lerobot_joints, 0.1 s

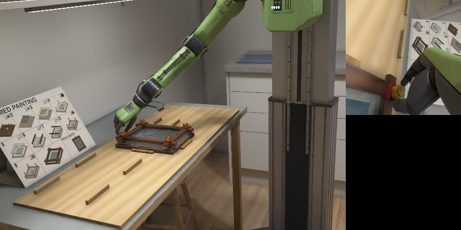R joints -15 46 74 -34 25, 356 -605 82, -12 -52 -85, 97 -23 0, 16, tips 14 25 124, 15 69 125, 7 42 72, -10 40 65. Torso joints 887. Base. Camera 1536 530 648, -77 -56 -30, -57 82 -7
{"j1.pos": -14.7, "j2.pos": 46.1, "j3.pos": 73.8, "j4.pos": -33.7, "j5.pos": 24.6, "grip.pos": 16, "thumb_x.pos": 14.5, "thumb_y.pos": 25.1, "thumb_z.pos": 124.1, "index_x.pos": 15.0, "index_y.pos": 68.9, "index_z.pos": 125.5, "middle_x.pos": 6.6, "middle_y.pos": 42.4, "middle_z.pos": 71.5, "ring_x.pos": -10.0, "ring_y.pos": 40.0, "ring_z.pos": 64.6, "t1.pos": 886.7, "forward.pos": 0.0, "left.pos": 0.0, "turn_left.pos": 0.0}

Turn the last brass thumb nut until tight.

{"j1.pos": -20.8, "j2.pos": 48.4, "j3.pos": 69.9, "j4.pos": -8.9, "j5.pos": 7.9, "grip.pos": 16, "thumb_x.pos": 14.7, "thumb_y.pos": 25.2, "thumb_z.pos": 124.1, "index_x.pos": 15.0, "index_y.pos": 69.5, "index_z.pos": 125.6, "middle_x.pos": 6.6, "middle_y.pos": 42.6, "middle_z.pos": 73.2, "ring_x.pos": -10.0, "ring_y.pos": 40.0, "ring_z.pos": 65.1, "t1.pos": 886.7, "forward.pos": 0.1, "left.pos": 0.0, "turn_left.pos": 0.0}
